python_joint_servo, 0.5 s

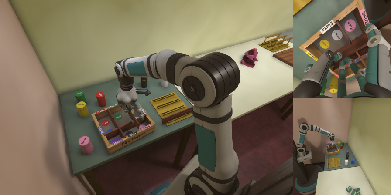R joints 7 15 106 2 60 -87, 548 -55 129, -3 3 -100, 20 98 3, 2, tips 0 -8 146, 89 -29 145, 5 8 147, -6 7 147, -97 -31 142. Torso joints 520. Base. Camera 87 282 786, 49 -50 -71, -70 -71 1
arm.servo_j([0.127, 0.267, 1.848, 0.034, 1.056, -1.519])
arm.gripper.move(0.002)
arm.move_thumb(0.000, -0.008, 0.146)
arm.move_index(0.089, -0.029, 0.145)
arm.move_middle(0.005, 0.008, 0.147)
arm.move_ring(-0.006, 0.007, 0.147)
arm.move_little(-0.097, -0.031, 0.142)
torso.move(0.520)
base.move(0.000, 0.000, 0.000)

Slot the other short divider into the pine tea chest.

arm.servo_j([0.132, 0.307, 1.877, 0.048, 0.989, -1.533])
arm.gripper.move(0.024)
arm.move_thumb(-0.002, 0.019, 0.125)
arm.move_index(0.090, -0.029, 0.145)
arm.move_middle(-0.015, -0.020, 0.119)
arm.move_ring(0.010, -0.012, 0.129)
arm.move_little(-0.096, -0.031, 0.142)
